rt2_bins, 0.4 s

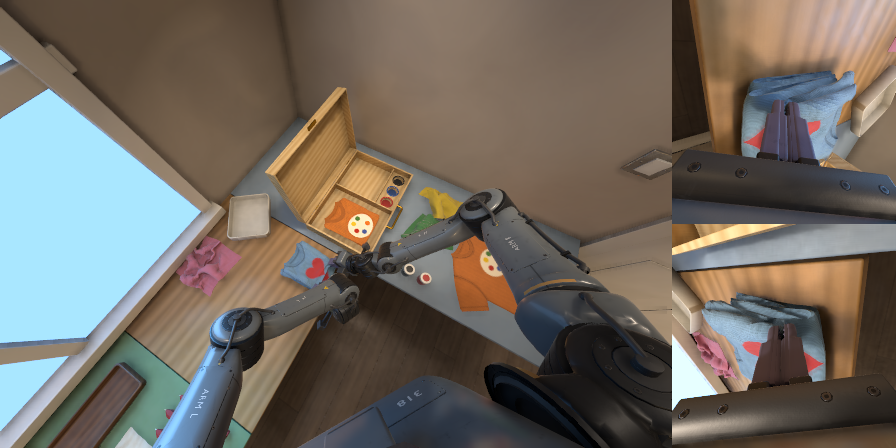R 414 -102 67, 45 43 -79, -65 -45 -61, 4. L 347 -4 67, 55 28 -79, 65 45 61, 3. Base. Head -25 67. Camera 213 -24 951, 36 -17 -92, -42 -91 0

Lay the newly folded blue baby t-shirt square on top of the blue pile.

0 126 127 126 128 128 128 252 126 127 127 128 128 128 255 128 128 128 128 128
